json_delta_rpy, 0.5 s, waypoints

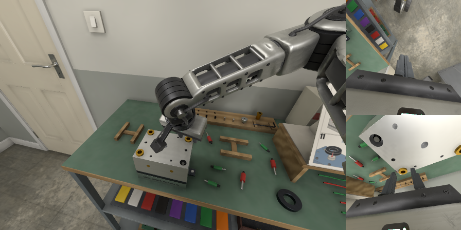R 401 -188 127, 29 -35 -89, 76 65 -1, 38. L 334 260 224, 0 0 -100, -19 98 0, 0. Base. Head -21 36. Camera 122 -31 445, 75 -28 -59, -35 -94 0

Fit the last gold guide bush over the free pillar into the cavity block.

{"right": {"position": {"x": 11.3, "y": -53.8, "z": 27.0}, "rotation": {"roll": -3.2, "pitch": -1.0, "yaw": -10.3}, "grip": 0.38}, "left": {"grip": 0.05}, "base": {"forward": 0.0, "left": -0.1, "turn_left": 0.0}}
